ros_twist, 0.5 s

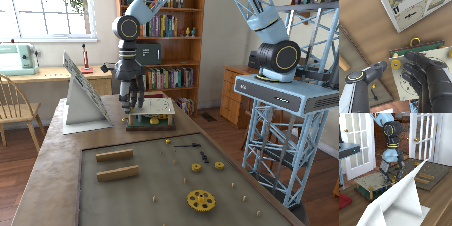R 692 -108 105, 0 1 -100, -59 -81 -1, 38, tips 0 -32 176, 30 29 178, 0 29 178, -30 29 178. Base. Camera 912 663 396, -42 -83 -38, -89 45 2

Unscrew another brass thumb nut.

twist: {linear: {x: -0.001, y: 0.001, z: -0.006}, angular: {x: 0.00, y: 0.00, z: -1.28}}
gripper: {position: 0.020}
thumb: {thumb_x: 0.000, thumb_y: 0.014, thumb_z: 0.001}
index: {index_x: 0.000, index_y: -0.015, index_z: 0.000}
middle: {middle_x: 0.000, middle_y: -0.016, middle_z: 0.000}
ring: {ring_x: 0.000, ring_y: -0.016, ring_z: 0.001}
cmd_vel: {linear: {x: 0.000, y: 0.000}, angular: {z: 0.000}}
